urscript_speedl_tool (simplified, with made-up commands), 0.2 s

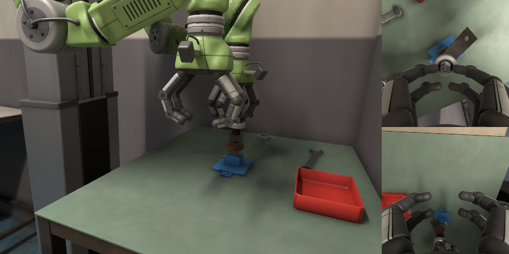R 23 110 448, 0 100 0, -94 0 35, 47, tips 18 -31 131, 18 31 130, -18 32 131, -18 -32 131. L 107 143 641, 0 100 1, -84 0 -55, 23, tips 18 19 131, 18 -19 131, -18 -14 129, -18 14 129. Base. Camera 260, 1 25 97, 100 -3 0

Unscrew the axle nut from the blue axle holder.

right: speedl(in_tool([0.000, 0.000, 0.000, 0.00, 0.00, 0.00]), a=5)
right: rq_move(161)
right: set_thumb([0.000, 0.000, 0.000])
right: set_index([0.000, 0.000, 0.000])
right: set_middle([0.000, 0.000, 0.000])
right: set_ring([0.000, 0.000, 0.000])
left: speedl(in_tool([0.009, -0.038, -0.003, -0.01, 0.04, 2.12]), a=5)
left: rq_move(209)
left: set_thumb([0.000, -0.002, -0.005])
left: set_index([0.000, 0.002, -0.005])
left: set_middle([0.000, -0.005, 0.003])
left: set_ring([0.000, 0.005, 0.003])
set_base([0.000, 0.000, 0.00])
